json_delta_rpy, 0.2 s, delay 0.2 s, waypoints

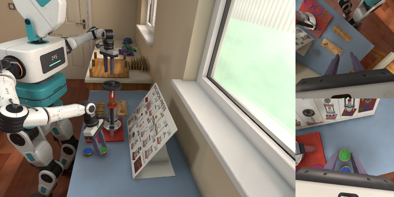R 489 -198 35, 26 -1 -97, -2 -100 0, 50. L 341 310 267, 0 0 -100, -92 39 0, 44. Base. Camera 798 -891 786, -11 86 -49, 98 18 9

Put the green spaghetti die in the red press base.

{"right": {"position": {"x": -50.2, "y": 51.8, "z": 60.0}, "rotation": {"roll": 0.0, "pitch": 0.3, "yaw": 0.1}, "grip": 0.31}, "left": {"position": {"x": -0.9, "y": 0.9, "z": -0.2}, "rotation": {"roll": 0.2, "pitch": -0.1, "yaw": -0.5}}, "base": {"forward": 0.2, "left": 0.1, "turn_left": 0.0}}
